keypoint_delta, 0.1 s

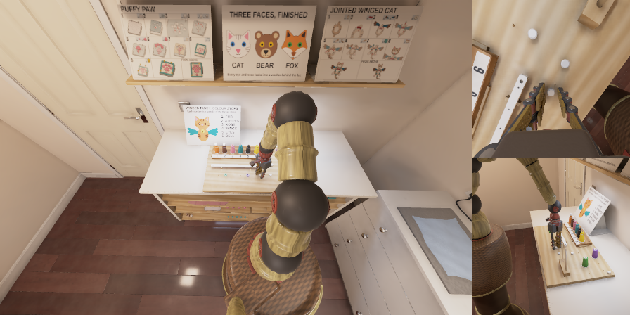R 161 898 546, 0 100 -1, 49 -1 -87, 26. Base. Camera 1812, 0 80 61, 100 0 0

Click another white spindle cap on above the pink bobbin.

R500500500513499477487500522 B500500500
